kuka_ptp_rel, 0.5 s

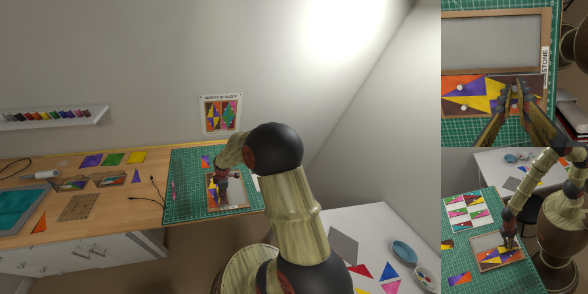R joints -3 2 39 105 0 34 -78, 480 24 63, -1 0 -100, -99 16 1, 10. Torso joints 266. Base. Camera 56 167 863, 69 -22 -69, -30 -95 0

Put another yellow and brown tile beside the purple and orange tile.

PTP_REL {A1 0.31, A2 0.63, A3 0.53, A4 -0.16, A5 -0.01, A6 -0.99, A7 -0.30}
GRIP(0.1)
